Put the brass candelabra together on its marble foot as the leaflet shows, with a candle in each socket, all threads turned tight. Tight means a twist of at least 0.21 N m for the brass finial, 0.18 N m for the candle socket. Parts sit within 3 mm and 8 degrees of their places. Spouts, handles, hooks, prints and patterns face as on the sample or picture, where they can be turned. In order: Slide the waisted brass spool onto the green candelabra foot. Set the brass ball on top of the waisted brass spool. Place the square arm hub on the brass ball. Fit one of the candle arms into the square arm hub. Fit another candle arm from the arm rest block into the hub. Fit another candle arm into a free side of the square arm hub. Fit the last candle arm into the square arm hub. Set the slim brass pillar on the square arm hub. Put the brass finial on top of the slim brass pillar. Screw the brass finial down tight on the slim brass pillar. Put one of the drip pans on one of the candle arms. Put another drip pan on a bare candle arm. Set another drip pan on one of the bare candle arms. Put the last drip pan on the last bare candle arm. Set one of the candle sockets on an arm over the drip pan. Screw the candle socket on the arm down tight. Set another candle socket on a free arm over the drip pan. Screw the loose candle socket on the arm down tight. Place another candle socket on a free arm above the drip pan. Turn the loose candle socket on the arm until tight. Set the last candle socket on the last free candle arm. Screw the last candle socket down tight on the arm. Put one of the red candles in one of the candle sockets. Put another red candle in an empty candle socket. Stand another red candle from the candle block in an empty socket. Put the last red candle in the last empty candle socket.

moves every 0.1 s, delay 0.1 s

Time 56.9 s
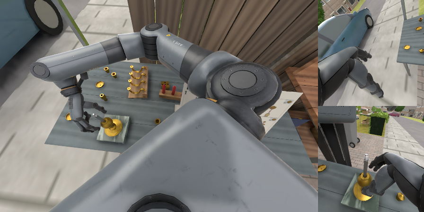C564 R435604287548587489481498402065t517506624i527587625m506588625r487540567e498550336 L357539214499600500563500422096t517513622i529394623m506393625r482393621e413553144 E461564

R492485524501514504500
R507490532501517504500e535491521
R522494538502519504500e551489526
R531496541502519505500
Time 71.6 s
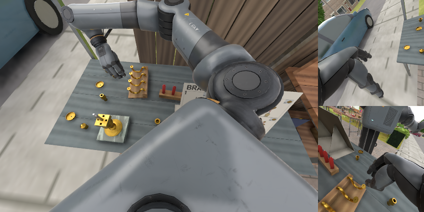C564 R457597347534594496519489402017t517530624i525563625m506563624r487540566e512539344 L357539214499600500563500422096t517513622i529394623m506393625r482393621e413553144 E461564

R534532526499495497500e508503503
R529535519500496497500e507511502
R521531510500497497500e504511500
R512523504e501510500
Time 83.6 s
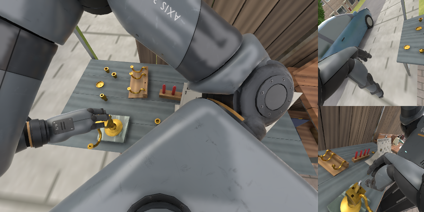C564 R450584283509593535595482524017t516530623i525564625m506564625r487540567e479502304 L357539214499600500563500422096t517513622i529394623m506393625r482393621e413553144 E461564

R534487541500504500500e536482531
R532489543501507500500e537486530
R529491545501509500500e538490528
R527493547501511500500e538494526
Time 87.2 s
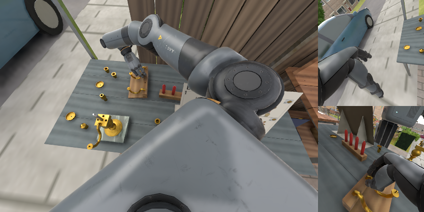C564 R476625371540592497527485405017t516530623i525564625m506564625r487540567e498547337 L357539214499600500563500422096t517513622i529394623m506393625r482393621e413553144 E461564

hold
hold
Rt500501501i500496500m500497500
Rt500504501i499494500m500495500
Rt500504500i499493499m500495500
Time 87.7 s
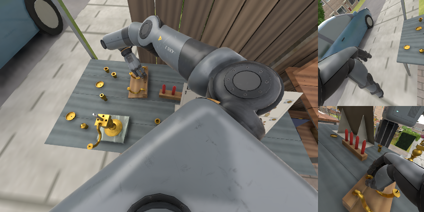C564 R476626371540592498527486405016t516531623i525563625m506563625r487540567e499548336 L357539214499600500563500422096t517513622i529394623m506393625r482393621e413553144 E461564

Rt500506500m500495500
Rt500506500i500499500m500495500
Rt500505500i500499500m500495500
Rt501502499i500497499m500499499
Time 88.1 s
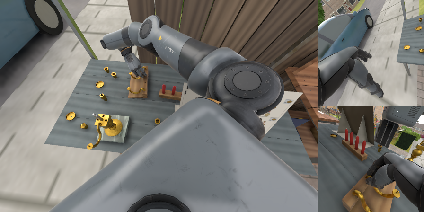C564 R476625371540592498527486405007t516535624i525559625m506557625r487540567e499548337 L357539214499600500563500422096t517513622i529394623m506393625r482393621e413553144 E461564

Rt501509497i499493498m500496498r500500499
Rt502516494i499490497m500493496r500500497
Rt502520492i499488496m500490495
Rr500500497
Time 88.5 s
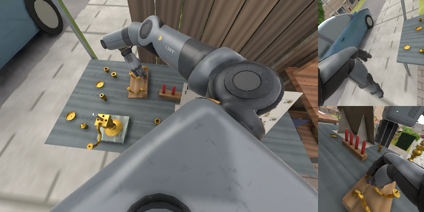C564 R476626371540592497527486405004t517537624i525558625m506557625r487540565e499548337 L357539214499600500563500422096t517513622i529394623m506393625r482393621e413553144 E461564

Rr500500497
R500500500i499488495r500500497
Rr500500497
hold
R500499500i499489496r500501497
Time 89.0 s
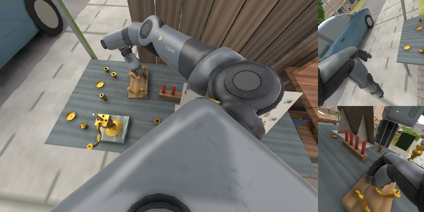C564 R476626371540592497527485405003t516538623i524558625m506556624r487540560e499548337 L357539214499600500563500422096t517513622i529394623m506393625r482393621e413553144 E461564

R500493500
R500485500
R500481500r500501499
R500482500
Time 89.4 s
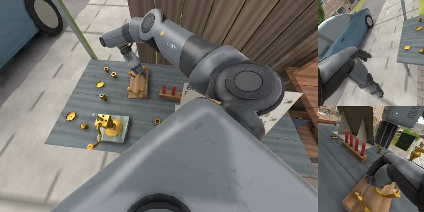C564 R477622371540592498527486405002t516538623i524558625m506556624r487541558e500544338 L357539214499600500563500422096t517513622i529394623m506393625r482393621e413553144 E461564

R500489500
Rr500501499
hold
hold
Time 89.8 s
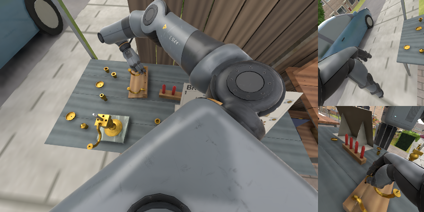C564 R476618371540592498527486405002t516538623i524558625m506556624r486542557e502540339 L357539214499600500563500422096t517513622i529394623m506393625r482393621e413553144 E461564

R499486499
R498470496500501501500e507473504
R494457489e509462504
R489453481499501500500e509463501
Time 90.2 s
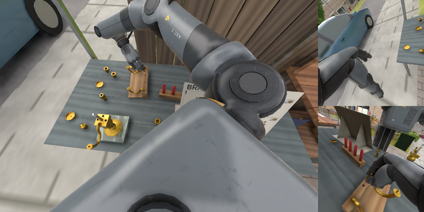C564 R476609369539592497527486405002t516538623i524558625m506556624r486543556e503534340 L357538214499600500563500422096t517513622i529394623m506393625r482393621e412552144 E461564

R483454473499502500500e507465498
R479460467e504469495
R476466462499502500500e500474493
R474471459499502501500e497478492
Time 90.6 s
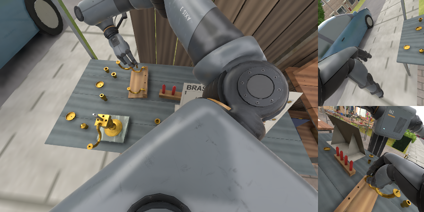C564 R468592357539592496525486404002t516538623i524558625m506556624r486543556e506520339 L357539214499600500563500422096t517513622i529394623m506393625r482393621e413553144 E461564

R473478456499502501500e497486494
R472481454499502501500e497492496
R472485453499502500500e495501498
R472488453499502500500e493505498
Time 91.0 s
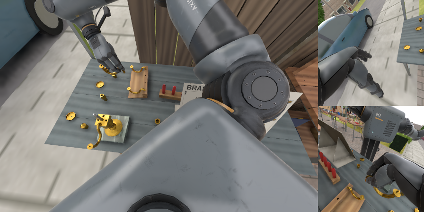C564 R456582338538592495523485404002t516538623i524558625m506556624r486543556e505513337 L357539214499600500563500422096t517513622i529394623m506393625r482393621e413553144 E461564

R472492452499502501500e491506497
R471494451499502501500e489511497
R472497451499503501500e487517498
R473500451e484520496
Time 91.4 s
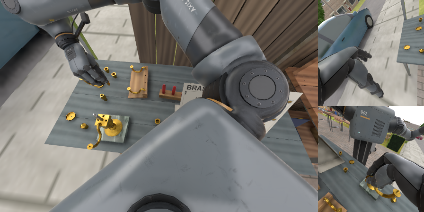C564 R444578317538592493520485403002t516538623i524558625m506556624r486543556e501516335 L357539214499600500563500422096t517513622i529394623m506393625r482393621e413553144 E461564

R474504451499502501500e482520493
R475509450499503501500e480521491
R480516453499503501500e482521491
R486523458499502501500e487525493
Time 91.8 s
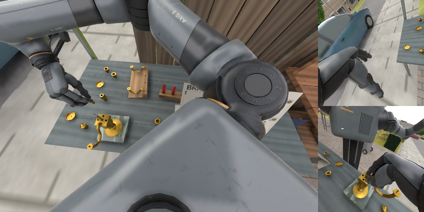C564 R433581296538592491517484403002t516538623i524558625m506556624r486543556e493524332 L357539214499600500563500422096t517513622i529394623m506393625r482393621e413553144 E461564

R497525474499502501500e496523500
R505523490e505516505
R506514499e505505504
Re504502502
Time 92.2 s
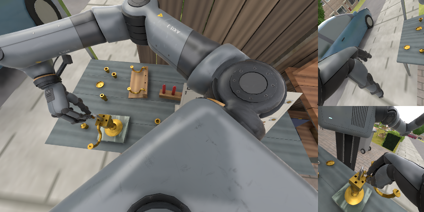C564 R432591286537592490515483403002t516538623i524558625m506556624r486543556e490534331 L357540214499600500563500422096t517513622i529394623m506393625r482393621e413553144 E461564

R500500501500500501500
R500499500
hold
R501500500
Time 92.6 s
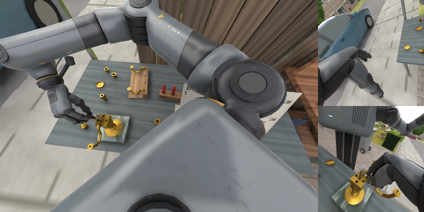C564 R432591287536593489515483403002t516538623i524558625m506556624r486543556e491534332 L357540214499600500563500422096t517513622i529394623m506393625r482393621e413553144 E461564

R504503500499500501500
R507506500
R506504500
hold
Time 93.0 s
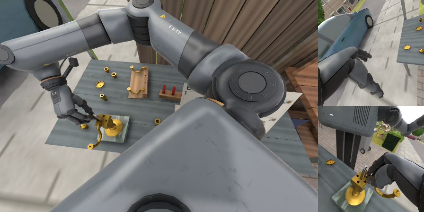C564 R434593286536593489515482403002t516538623i524558625m506556624r486543556e493535333 L357539214499600500563500422096t517513622i529394623m506393625r482393621e413553144 E461564

Rt504518493i499488495
hold
R500500500
R500503500
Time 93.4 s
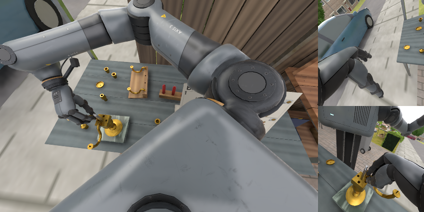C564 R434593286536593489515482403002t517538623i524557624m506556624r486543556e493535333 L357539214499600500563500422096t517513622i529394623m506393625r482393621e413553144 E461564

R501505500
R501505500
R500504500
R500504500
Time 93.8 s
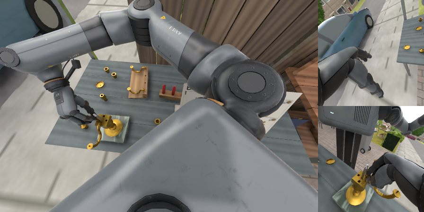C564 R434595286536593489515482403002t517538623i524557624m506556624r486543556e493536333 L357539214499600500563500422096t517513622i529394623m506393625r482393621e413553144 E461564

Re499497499
hold
hold
R501504500
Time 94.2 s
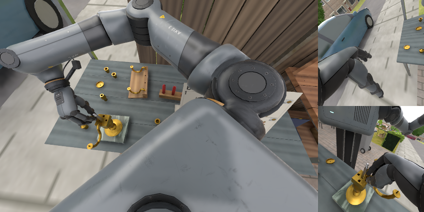C564 R434595286536593489515482403002t517538623i524557624m506556624r486543556e492535333 L357539214499600500563500422096t517513622i529394623m506393625r482393621e413553144 E461564

R501507500
R501509500
R500511500
R500511500
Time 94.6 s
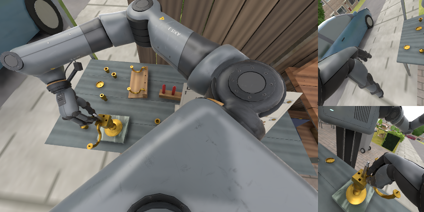C564 R434597286536593489515482403002t517538623i524557624m506555624r486543556e492536333 L357539214499600500563500422096t517513622i529394623m506393625r482393621e413553144 E461564

R501510500
R501507500
hold
Rt502518493i499488496
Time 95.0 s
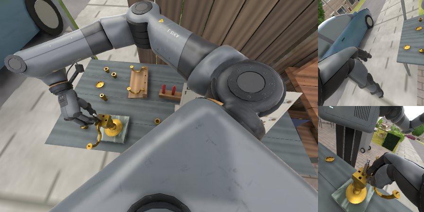C564 R434599286535593489515482403002t517538623i524557624m506555624r486543556e492538333 L357539214499600500563500422096t517513622i529394623m506393625r482393621e413553144 E461564

hold
Rt501514495i499491497m500494497
R502504500t500505499i500497499m500498499
R502501501t500499500i500501500m500501500
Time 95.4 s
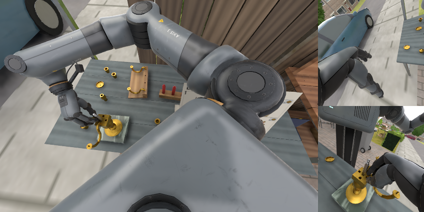C564 R434599286535593489515482403002t517538623i524558625m506556624r486543556e492538333 L357539214499600500563500422096t517513622i529394623m506393625r482393621e413553144 E461564

R501500501t500498500m500501500
R500500500t500498500i500501500m500501500
R500499500t500498500i500502500m500502500
R500498500t500495500i500505500m500506500r500499502
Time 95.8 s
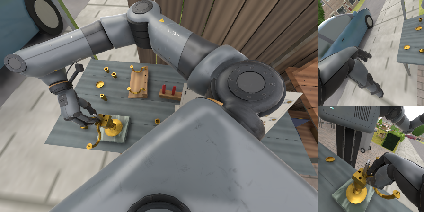C564 R434599286536593489515482403007t517536623i525560625m506558625r486543556e492537333 L357539214499600500563500422096t517513622i529394623m506393625r482393621e413553144 E461564

Rt500494500i500505500m500507500r500499505
Ri500502500m500504500r500498506
Rt500498500r500498506
Rr500499505
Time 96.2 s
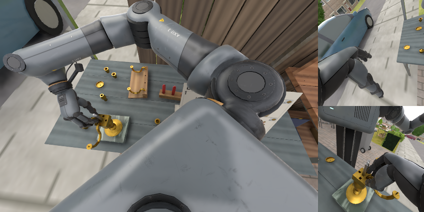C564 R434598286536593489515482403018t516530623i525564625m506564625r487541562e492537333 L357539214499600500563500422096t517513622i529394623m506393625r482393621e413553144 E461564

R499498500r500500504 L501501501500501499500
R496490501 L507503508502505496500
R492481503 L513507517505509493500
R488477507500499500500e492490493 L520515526506511492500
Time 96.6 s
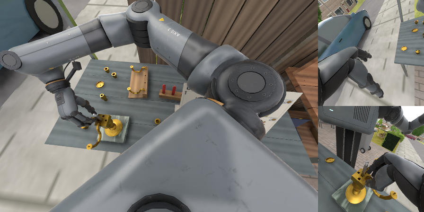C564 R433596287535593489515482403017t516530623i525563625m506564625r487540566e492537333 L359540216503600502559500419096t517513622i529394623m506393625r482393621e412553144 E461564

R487479513e491490492 L524522532505512491500
R498491528500498499500e499494498 L526526534505513490500
R513503542501498499500 L527527534505512490500e500506502
R525510547501498499500 L527528535504511490500e500503501
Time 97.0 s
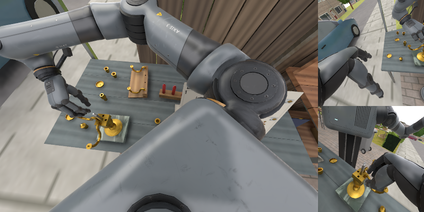C564 R430589296536593490517482403017t516530623i525563625m506564625r487540566e490532331 L370549230518598507543499410096t517513622i529394623m506393625r482393621e412555146 E461564

R532513545501497499500 L527529535503511491500
R535516541501497499500 L526531533503511491500
R535515539501498499500 L525531532503511491500
R536516538501498499500 L524532532503511491500
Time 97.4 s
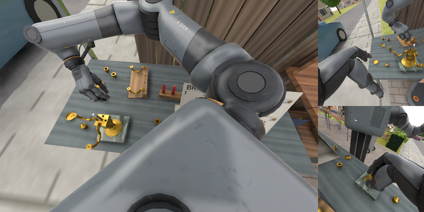C564 R444595314537593492520484403017t516530623i525563625m506564625r487540566e500534338 L381562244532594507527498404096t517513622i529394623m506393625r482393621e410557147 E461564

R537518538501497499500e527501512 L524533531502510491500
R538520537502497499500 L522535529501510491500e487491510
R537520535502498499500 L519536526501510491500e485491513
R535523533501498499500 L513532519501508492500e487494512
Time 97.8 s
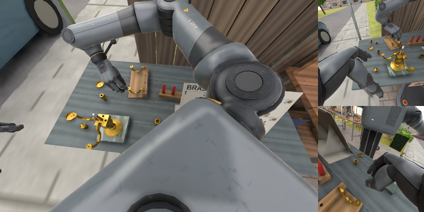C564 R460603331538592495523485404017t516530623i525563625m506564625r487540566e512536344 L392577257546589502511497401096t517513622i529394623m506393625r482393621e405555150 E461564

R533526531501498499500 L507525511501506494500
R525525522501498499500 L503514505
R515521513501498499500
R506512505
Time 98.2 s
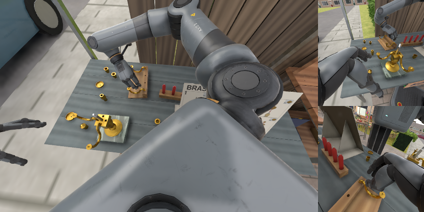C564 R472614342539592497526486404017t516530623i525563625m506564625r487540566e521539346 L395585261552585499503497400096t517513622i529394623m506393625r482393621e401554154 E461564

R501504501
hold
R500500500
R501502499
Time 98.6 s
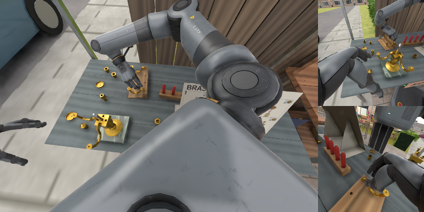C564 R473616343540592498526486405017t516530623i525563625m506564625r487540566e521541347 L395585261552585500503497400096t517513622i529394623m506393625r482393621e401554154 E461564

R504509497
R507518495499499500500
R508522497
R508520498
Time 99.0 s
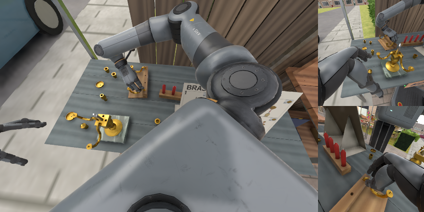C564 R475621341540592497527485405017t516530623i525563625m506564625r487540566e522543347 L395585261552585500503497400096t517513622i529394623m506393625r482393621e401554155 E461564

R505512500
R502504500
hold
hold
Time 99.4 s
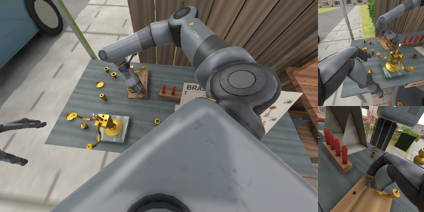C564 R477625341540592497527485405017t517530623i525563625m506564625r487540566e522546346 L395585261552585500503497400096t517513622i529394623m506393625r482393621e401554154 E461564

Rt500502500i500497500m500497500
Rt500504500i499494500m500495500
Rm500495500
Rt500504500i499494500m500495500
Rt500504500i500499499m500495500
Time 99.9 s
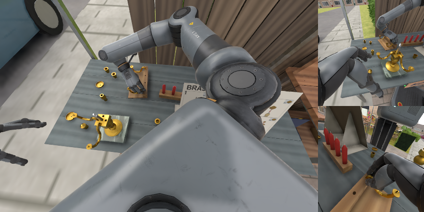C564 R477625341540592497527485405010t517533623i525560625m506560625r487540566e522546346 L395585261552585500503497400096t517513622i529394623m506393625r482393621e401554154 E461564

Ri500500499m500495500
Rt500499500m500495500
Rt501506498i499493498m500497498
Rt502513495i499490497m500494496r500500497 L500500500
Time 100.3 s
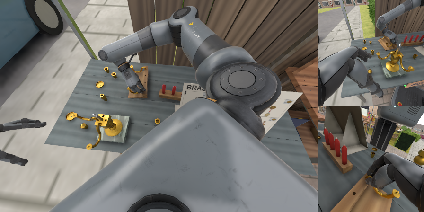C564 R477625341540592497527485405007t517535624i525559625m506556625r487540566e522546347 L395585261552585500503497400096t517513622i529394623m506393625r482393621e401554155 E461564

Rt502520493i499488497m500492495
Rt502517494i499490497m500493496r500500497
Rt502518494i499489497m500492496r500500497
Ri499489496r500500497
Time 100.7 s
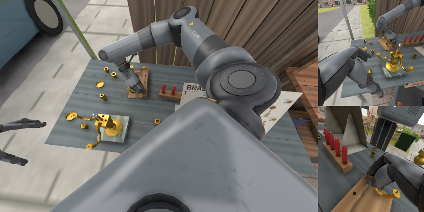C564 R477625341540592497527485405003t517537623i524557625m506555624r487540564e522546347 L395585261552585500503497400096t517513622i529394623m506393625r482393621e401554154 E461564

Rr500500497
Rr500500497
R500499500
R500493500r500501498
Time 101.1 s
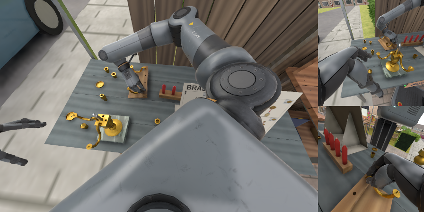C564 R477625341540592497527485405003t517537623i524557625m506555624r487541560e522546347 L395585261552585500503497400096t517513622i529394623m506393625r482393621e401554154 E461564

R500486500
R500482500e504486502
R500482500r500501498 Le499497501
R499488500e503493501
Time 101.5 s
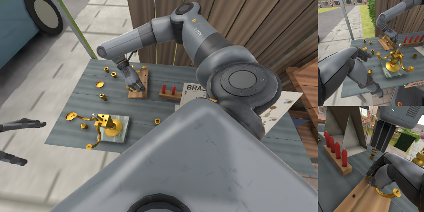C564 R477620341540592497527485405003t516537623i524557625m506555624r487541558e524542347 L395585261552585500503497400096t517513622i529394623m506393625r482393621e401554154 E461564

R500496500
hold
hold
R505491500500506500500
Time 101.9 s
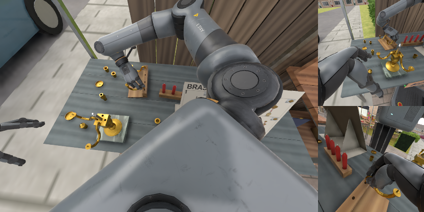C564 R477616341540592497527485405003t516537623i524556625m506555624r486542556e524540347 L395584261552585500503497400096t517513622i529394623m506393625r482393621e401553154 E461564

R510482500500512500500
R512478500500516501500
R512479500500517501500
R509480499500518500500
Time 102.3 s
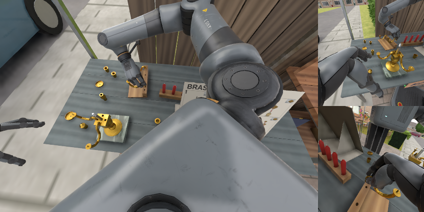C564 R480610341539592492513486402003t516537623i524556625m506555624r486542556e532536348 L395584261552585500503497400096t517513622i529394623m506393625r482393621e401553154 E461564

R506480497499519500500
R504482496499519500500e523487498
R503484495500518500500e521486497
R501485494500518501500
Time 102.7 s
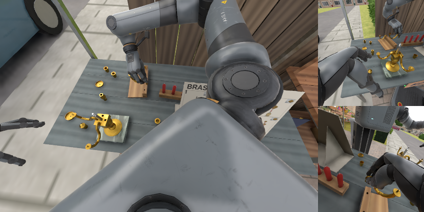C564 R483602340535592481486485402003t516537623i524556625m506555624r486542556e543531348 L395584261552585500503497400096t517513622i529394623m506393625r482393621e401553154 E461564

R499485494499519501500
R497486493499519501500
R495487492500518500500
R493488491500518500500
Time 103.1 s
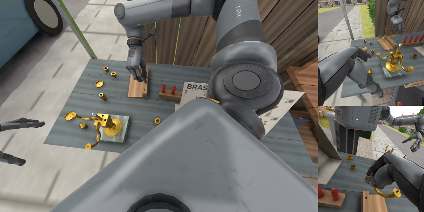C564 R482596337528592472460485410003t516537623i524556625m506555624r486542556e553527346 L395584261552585500503497400096t517513622i529394623m506393625r482393621e401553154 E461564

R492488489500518501500
R491489489500518501500
R489490488500518501500
R487491487500519501500e515490492
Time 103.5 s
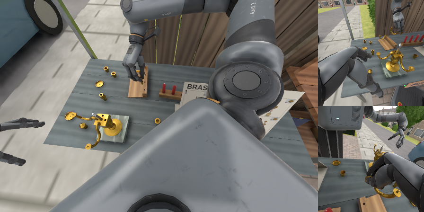C564 R479591332519592466437485424003t516537623i524556625m506555624r486542556e561524343 L395584261552585500503497400096t517513622i529394623m506393625r482393621e401553154 E461564

R486492486500519501500e513490492
R485492485500518501500
R483493484500518501500
R480494482500518501500
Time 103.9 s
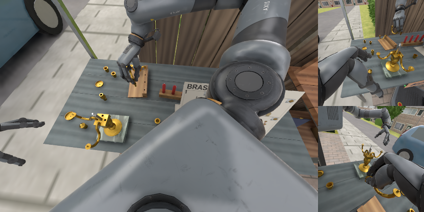C564 R472587326509592462419485444003t516537623i524556625m506555624r486542556e566520340 L395584261552585499503497400096t517513622i529394623m506393625r482393621e401553154 E461564

R479495481500519501500
R476496479500519500500
R473497476501518501500
R470499473501517501500e487487502
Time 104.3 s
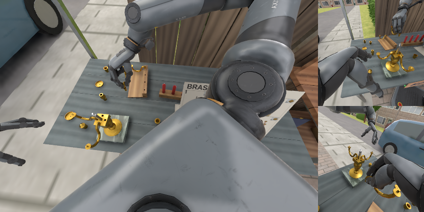C564 R462585318498592461406485468003t516537623i524556625m506555624r486542556e568517338 L395584261552585499503497400096t517513622i529394623m506393625r482393621e401553154 E461564

R469501472501516501500e478480503
R472501473500511501500e473478503
R478502477500506501500e472481502
R483504481501503501500e475488503
